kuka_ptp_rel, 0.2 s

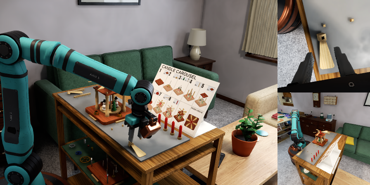R joints 48 -2 112 7 76 40, 440 -377 76, 1 16 -99, 100 0 1, 41. Base. Camera -205 -1133 675, 61 70 -36, 77 -64 4

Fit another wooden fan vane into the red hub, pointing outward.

PTP_REL {A1 0.00, A2 0.19, A3 0.85, A4 -0.03, A5 -1.04, A6 0.96}
